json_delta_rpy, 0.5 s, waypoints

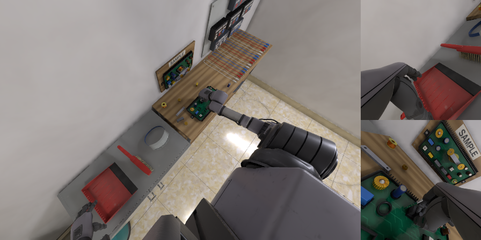R 390 -521 854, 4 -20 -98, 100 -6 5, 8, tips 15 33 125, 21 54 125, 5 57 125, -12 43 55, -28 40 50. L 345 373 974, 6 7 -100, -98 17 -5, 96, tips 15 12 123, 26 -105 124, 5 -106 125, -16 -106 122, -40 -102 103. Base. Camera 197 -42 1665, 24 -27 -93, -75 -66 0

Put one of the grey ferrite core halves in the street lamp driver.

{"right": {"position": {"x": -0.4, "y": 6.0, "z": 10.6}, "rotation": {"roll": 0.2, "pitch": 0.2, "yaw": 0.7}, "grip": 0.26, "thumb": {"thumb_x": 0.0, "thumb_y": -8.8, "thumb_z": -0.5}, "index": {"index_x": 1.1, "index_y": 12.6, "index_z": 0.0}, "middle": {"middle_x": 0.0, "middle_y": 10.9, "middle_z": -0.4}, "ring": {"ring_x": 0.0, "ring_y": -1.0, "ring_z": 4.0}, "little": {"little_x": 0.0, "little_y": -1.0, "little_z": 3.5}}, "left": {"position": {"x": -0.3, "y": -0.1, "z": 0.1}}, "base": {"forward": 0.0, "left": -0.1, "turn_left": 0.0}}
